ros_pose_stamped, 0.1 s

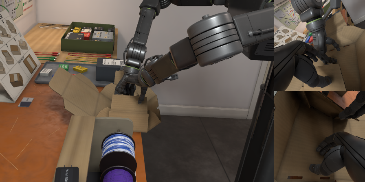R 467 -68 19, -8 -16 -98, 46 87 -18, 31, tips 13 18 105, 18 62 105, 4 61 105, -10 62 102, -23 63 92. L 451 22 98, 11 -18 -98, -49 84 -21, 49, tips 13 -10 104, 18 -71 105, 3 -71 105, -11 -72 102, -23 -73 92. Base. Camera 535 981 563, -8 -90 -42, -99 5 9
right_pose: {position: {x: 0.4670, y: -0.0679, z: 0.0186}, orientation: {x: -0.240, y: -0.966, z: 0.088, w: 0.021}}
right_gripper: {position: 0.0312}
right_thumb: {thumb_x: 0.0129, thumb_y: 0.0181, thumb_z: 0.1046}
right_index: {index_x: 0.0178, index_y: 0.0624, index_z: 0.1049}
right_middle: {middle_x: 0.0037, middle_y: 0.0614, middle_z: 0.1050}
right_ring: {ring_x: -0.0105, ring_y: 0.0618, ring_z: 0.1020}
right_little: {little_x: -0.0231, little_y: 0.0633, little_z: 0.0918}
left_pose: {position: {x: 0.4509, y: 0.0217, z: 0.0983}, orientation: {x: -0.260, y: 0.960, z: -0.103, w: 0.027}}
left_gripper: {position: 0.0486}
left_thumb: {thumb_x: 0.0134, thumb_y: -0.0099, thumb_z: 0.1044}
left_index: {index_x: 0.0176, index_y: -0.0712, index_z: 0.1054}
left_middle: {middle_x: 0.0030, middle_y: -0.0711, middle_z: 0.1052}
left_ring: {ring_x: -0.0105, ring_y: -0.0716, ring_z: 0.1022}
left_little: {little_x: -0.0231, little_y: -0.0732, little_z: 0.0917}
base: {forward: 0.0000, left: 0.0000, turn_left: 0.000}

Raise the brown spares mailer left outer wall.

right_pose: {position: {x: 0.4640, y: -0.0697, z: 0.0096}, orientation: {x: -0.239, y: -0.966, z: 0.099, w: 0.023}}
right_gripper: {position: 0.0372}
right_thumb: {thumb_x: 0.0130, thumb_y: 0.0179, thumb_z: 0.1046}
right_index: {index_x: 0.0197, index_y: 0.0732, index_z: 0.1059}
right_middle: {middle_x: 0.0038, middle_y: 0.0611, middle_z: 0.1057}
right_little: {little_x: -0.0232, little_y: 0.0633, little_z: 0.0918}
left_pose: {position: {x: 0.4557, y: 0.0529, z: 0.1159}, orientation: {x: -0.246, y: 0.960, z: -0.133, w: 0.033}}
left_gripper: {position: 0.0806}
left_thumb: {thumb_x: 0.0154, thumb_y: 0.0101, thumb_z: 0.1034}
left_index: {index_x: 0.0176, index_y: -0.0872, index_z: 0.1054}
left_middle: {middle_x: 0.0030, middle_y: -0.0881, middle_z: 0.1052}
left_ring: {ring_x: -0.0105, ring_y: -0.0866, ring_z: 0.1022}
left_little: {little_x: -0.0231, little_y: -0.0842, little_z: 0.0877}
base: {forward: 0.0000, left: -0.0001, turn_left: 0.000}
